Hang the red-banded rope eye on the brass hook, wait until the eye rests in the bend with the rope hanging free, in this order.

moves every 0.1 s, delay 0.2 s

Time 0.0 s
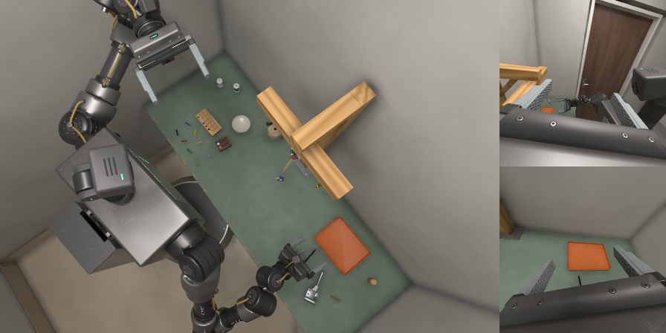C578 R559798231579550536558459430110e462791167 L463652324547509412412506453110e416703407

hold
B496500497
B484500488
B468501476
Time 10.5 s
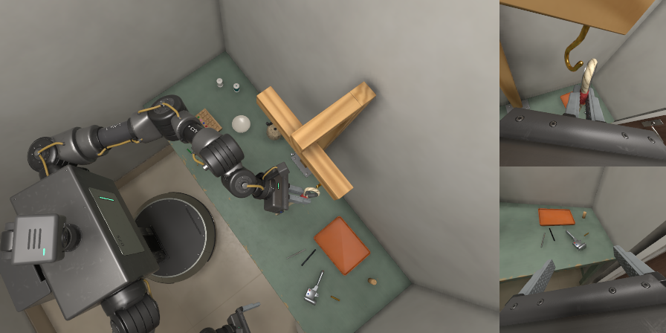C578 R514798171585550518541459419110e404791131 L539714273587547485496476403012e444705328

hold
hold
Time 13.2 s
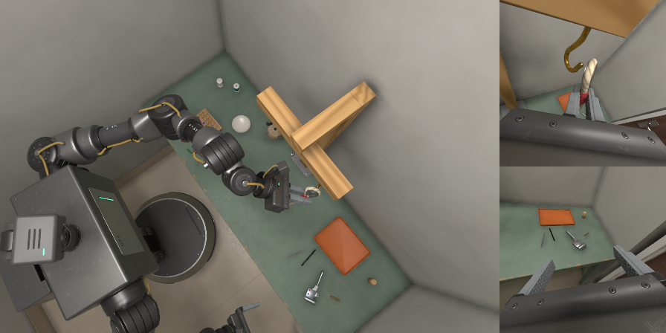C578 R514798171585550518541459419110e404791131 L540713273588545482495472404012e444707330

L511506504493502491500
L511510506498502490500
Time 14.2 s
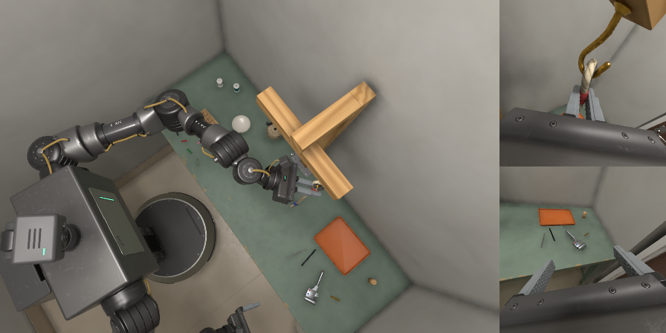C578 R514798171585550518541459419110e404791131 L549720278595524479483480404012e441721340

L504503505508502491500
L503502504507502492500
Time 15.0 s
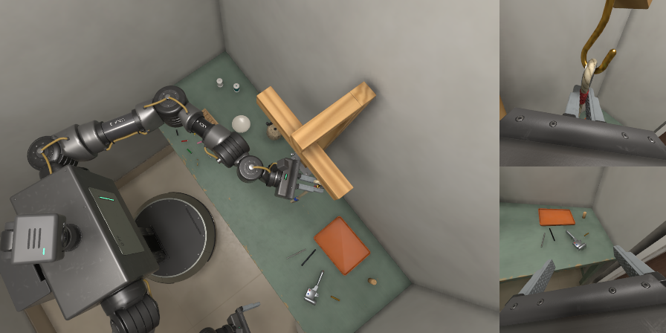C578 R514798172585550518541459419110e404791131 L552722281597512478478501402012e440722343

hold
L500500500500500500526
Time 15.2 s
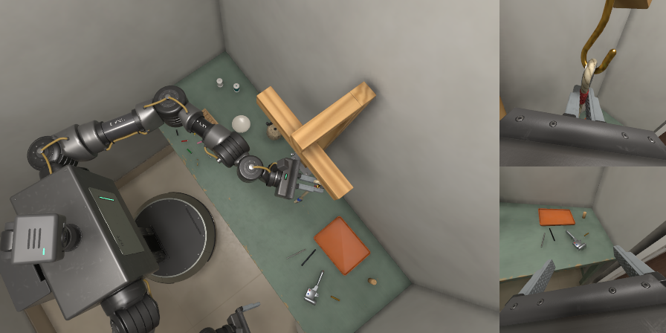C578 R514798171585550518541459419110e404791131 L552722281597512478478501402012e440722343

hold
hold
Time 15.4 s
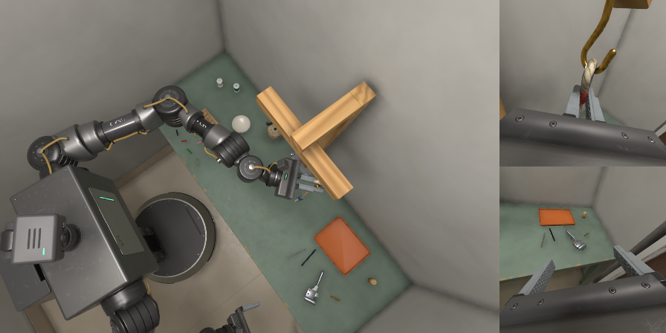C578 R514798172585550518541459419110e404791131 L552722281597512478478501402012e440722343

hold
hold
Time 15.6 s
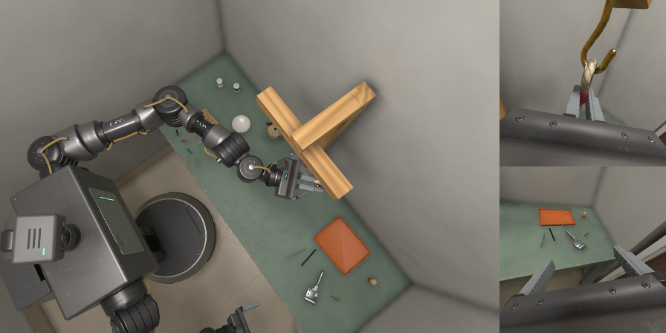C578 R514798172585550518541459419110e404791131 L552722281597512478478501402017e440722343

hold
L496500501500500500516
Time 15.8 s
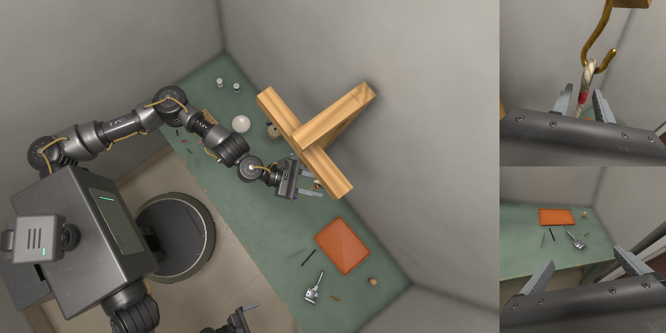C578 R514798171585550518541459419110e404791131 L552722281597512478478501402038e440722343

L490499503
L479498507
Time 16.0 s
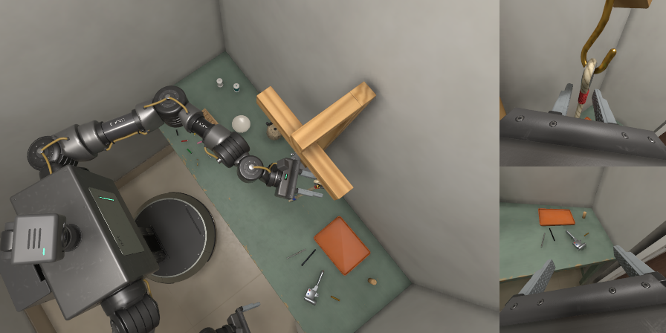C578 R514798171585550518541459419110e404791131 L552722281597512478478501402038e440722343

L468496511
L461496515
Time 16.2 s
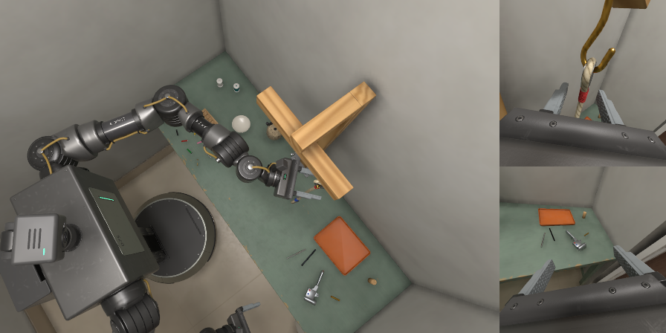C578 R514798171585550518541459419110e404791131 L551722281597512478478501402054e439723344

L459496518
L460497521
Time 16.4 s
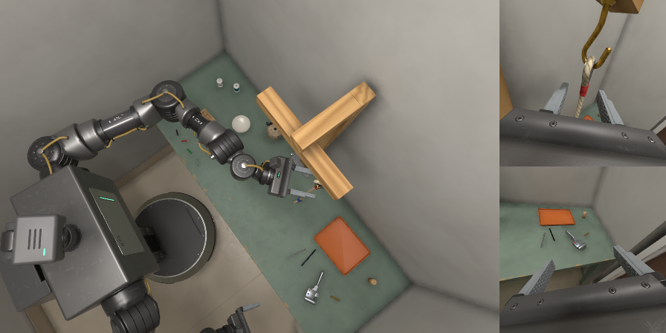C578 R514798171585550518541459419110e404791131 L545722283597512478478501402054e437723349

L461497523
L466498522
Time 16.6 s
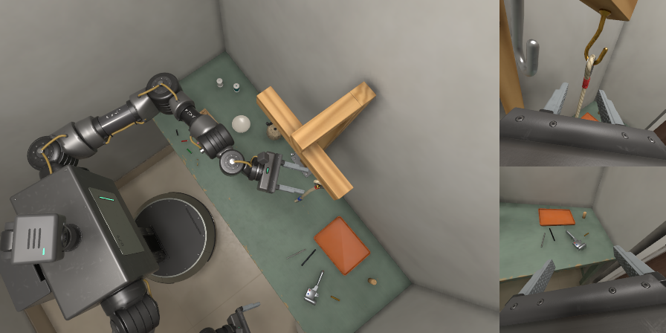C578 R514798172585550518541459419110e404791131 L537721286597512479478501402054e433723356

L474499520
L483499513
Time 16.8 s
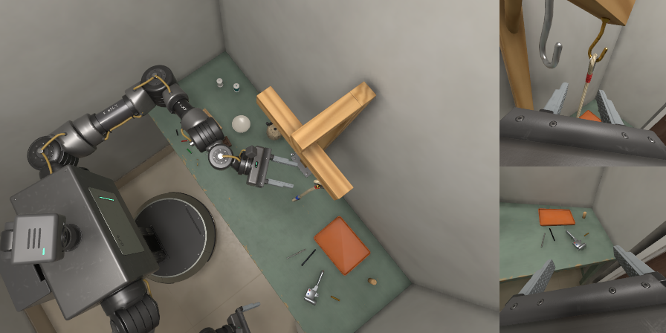C578 R514798171585550518541459419110e404791131 L530720291597512478478501402054e429723362

L493500506500500500500
hold
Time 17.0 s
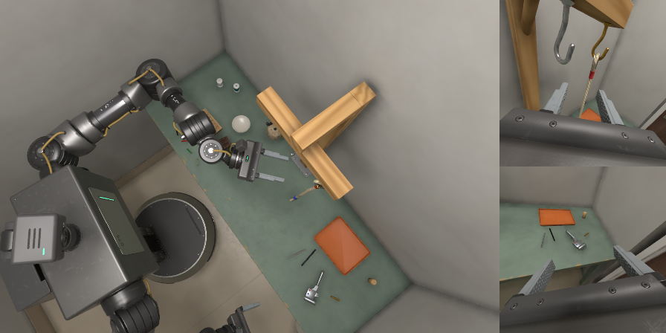C578 R514798172585550518541459419110e404791131 L524720295597512478478501402054e425724367

L501500500
hold
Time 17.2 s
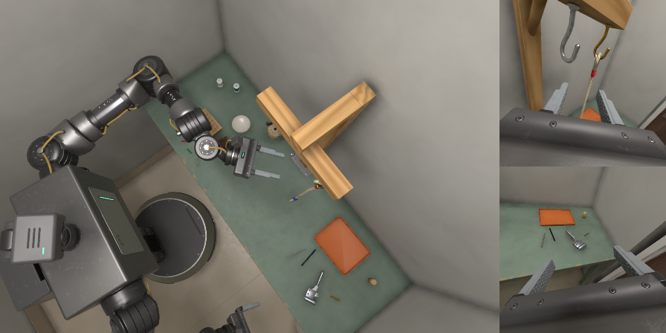C578 R514798172585550518541459419110e404791131 L522720296597512478478501402054e423724369

hold
hold
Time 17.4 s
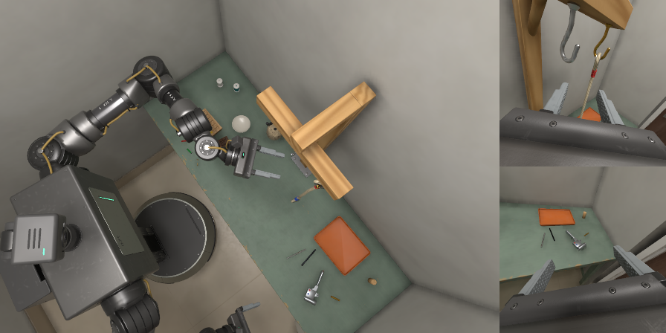C578 R514798171585550518541459419110e404791131 L522720296597512478478501402054e423724369

hold
L499500500
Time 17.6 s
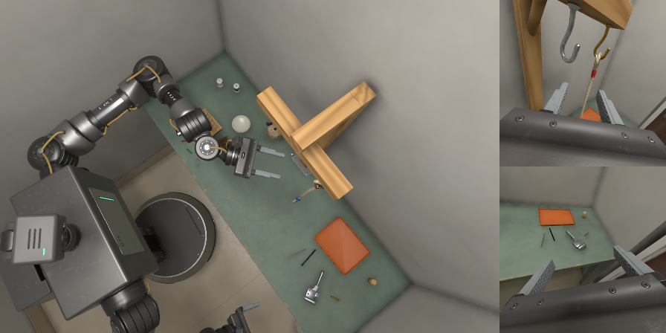C578 R514798171585550518541459419110e404791131 L522720296597512478478501402054e423724369

hold
hold
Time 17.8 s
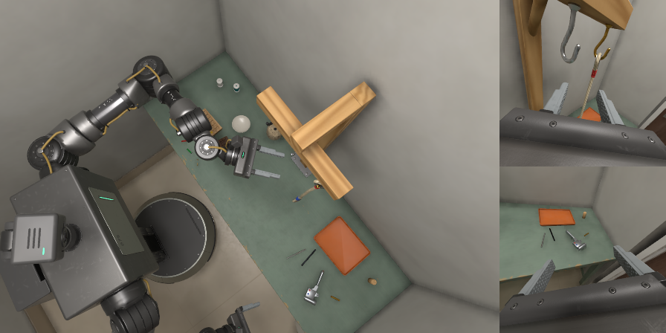C578 R514798172585550518541459419110e404791131 L522720296597512478478501402054e423724369

hold
hold
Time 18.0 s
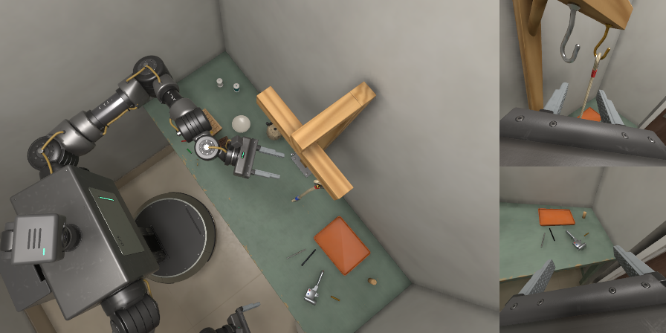C578 R514798171585550518541459419110e404791131 L522720296597512478478501402054e423724369

hold
hold
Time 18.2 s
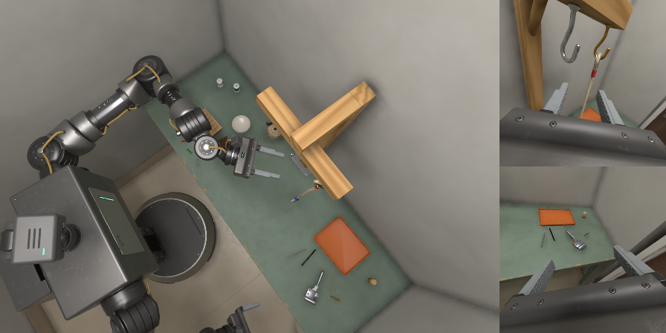C578 R514798172585550518541459419110e404791131 L522720296597512478478501402054e423724369

hold
hold
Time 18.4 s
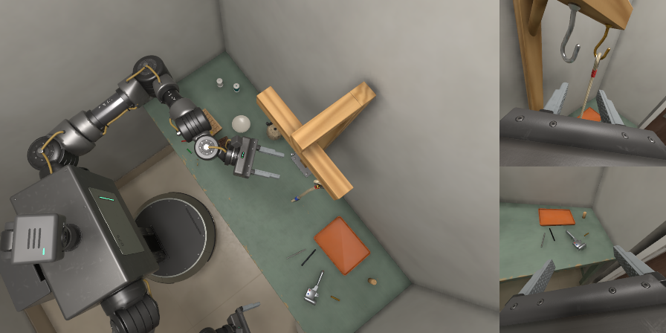C578 R514798172585550518541459419110e404791131 L522720296597512478478501402054e423724369

hold
hold
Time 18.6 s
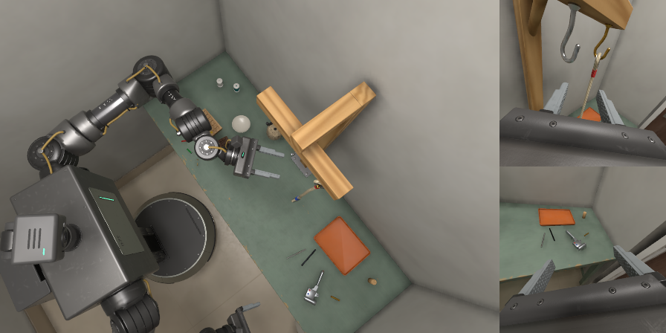C578 R514798171585550518541459419110e404791131 L522720296597512478478501402054e423724369

hold
hold
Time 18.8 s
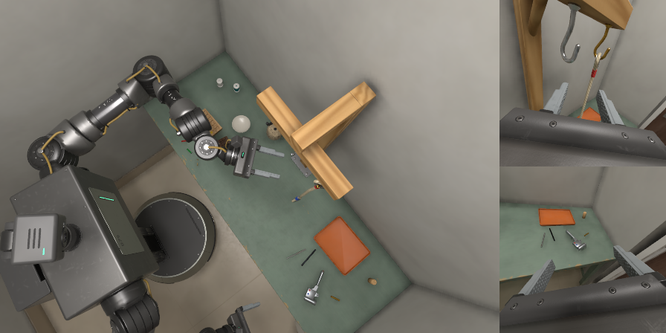C578 R514798172585550518541459419110e404791131 L522720296597512478478501402054e423724369

hold
hold
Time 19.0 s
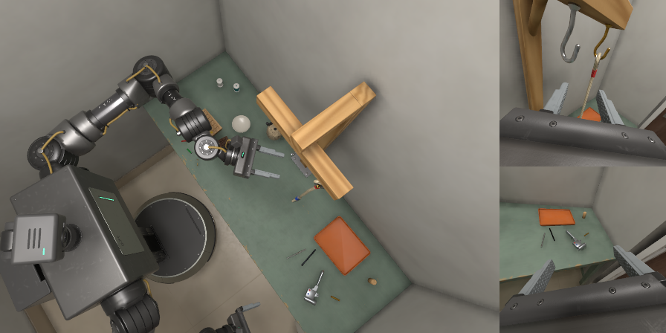C578 R514798172585550518541459419110e404791131 L522720296597512478478501402054e423724369

hold
hold
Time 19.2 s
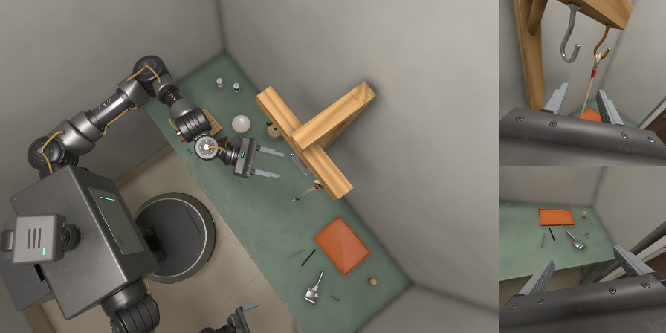C578 R514798171585550518541459419110e404791131 L522720296597512478478501402054e423724369

hold
hold
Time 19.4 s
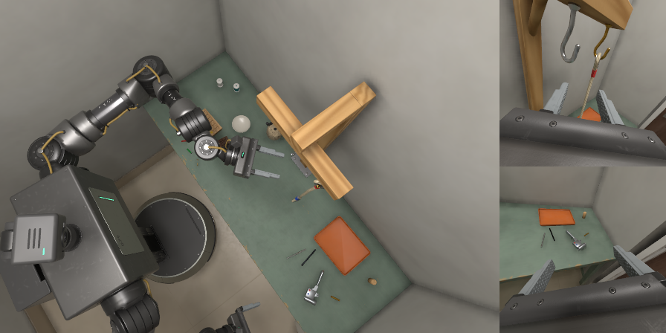C578 R514798172585550518541459419110e404791131 L522720296597512478478501402054e423724369

hold
hold
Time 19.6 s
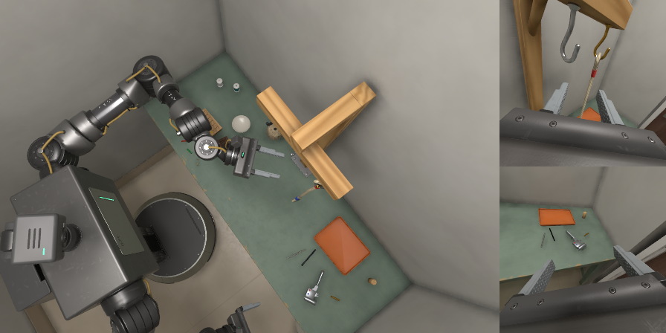C578 R514798172585550518541459419110e404791131 L522720296597512478478501402054e423724369

hold
hold
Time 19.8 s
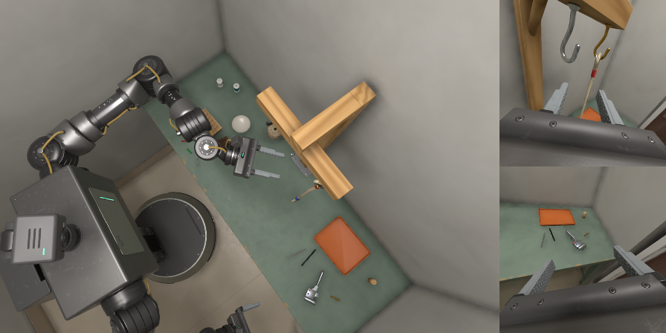C578 R514798172585550518541459419110e404791131 L522720296597512478478501402054e423724369

hold
hold
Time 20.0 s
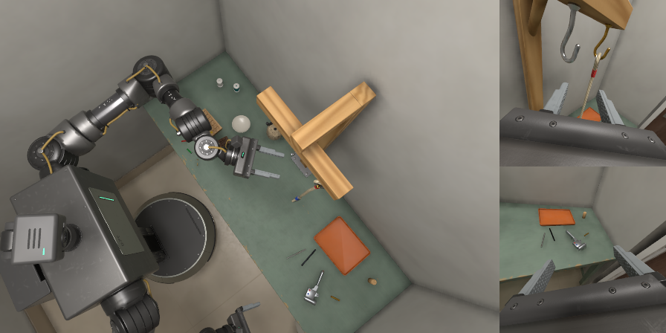C578 R514798172585550518541459419110e404791131 L522720296597512478478501402054e423724369

hold
hold
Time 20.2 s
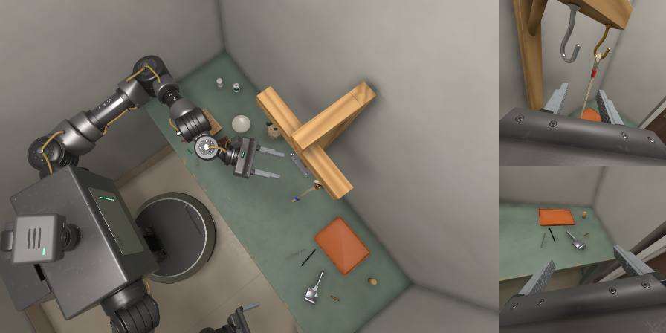C578 R514798172585550518541459419110e404791131 L522720296597512478478501402054e423724369

hold
hold
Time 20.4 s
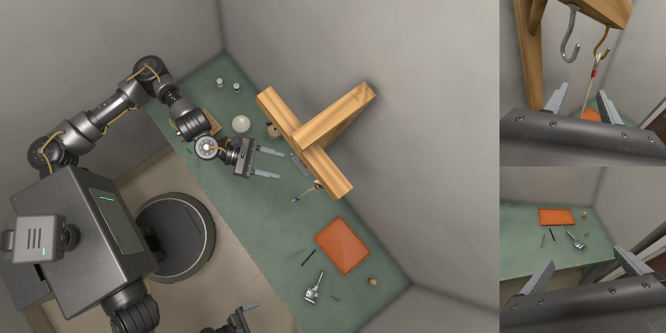C578 R514798172585550518541459419110e404791131 L522720296597512478478501402054e423724369

hold
hold
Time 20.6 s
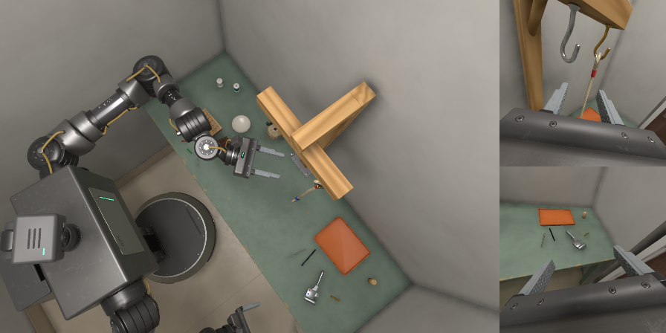C578 R514798172585550518541459419110e404791131 L522720296597512478478501402054e423724369

done
